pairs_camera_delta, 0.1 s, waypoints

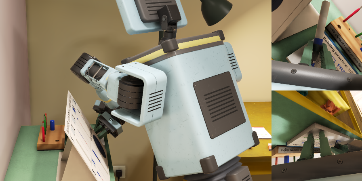R -168 168 1991, -33 88 -34, 88 16 -44, 13. L -182 201 1851, -75 57 -32, -64 -53 55, 18. Base. Camera 762, 3 -96 -29

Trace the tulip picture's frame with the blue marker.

R: position x=+1 y=+10 z=+4 rotation rx=+0.6 ry=+0.3 rz=-0.9 grip=+1 | L: position x=-9 y=-8 z=+33 rotation rx=-0.3 ry=+7.9 rz=+1.9 grip=-18 | base forward=+0 left=+0 turn_left=+0.0
